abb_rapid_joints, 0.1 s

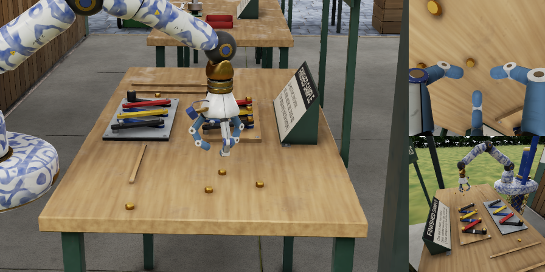R joints 5 48 24 77 -20 59 -84, 612 91 913, 0 0 -100, -27 96 0, 46, tips 0 -31 132, 27 16 132, -27 16 132. Torso joints 538. Base. Camera 637 -1426 1491, -4 94 -34, 100 4 0
MoveAbsJ [4.9,47.7,23.7,76.9,-20.4,59.4,-83.7], vmax, fine, tool0;
g_MoveTo 46.4;
Set_thumb [0.0,-31.5,132.4];
Set_index [26.7,15.8,132.4];
Set_middle [-26.6,16.0,132.4];
Set_torso [537.6];
Set_base [0.0,0.0,0.0];

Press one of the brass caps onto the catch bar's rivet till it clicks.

MoveAbsJ [5.6,49.2,23.3,75.5,-20.7,59.1,-84.6], vmax, fine, tool0;
g_MoveTo 46.7;
Set_thumb [0.0,-31.3,132.4];
Set_index [27.0,15.9,132.5];
Set_middle [-26.0,16.7,132.0];
Set_base [0.1,0.1,0.0];
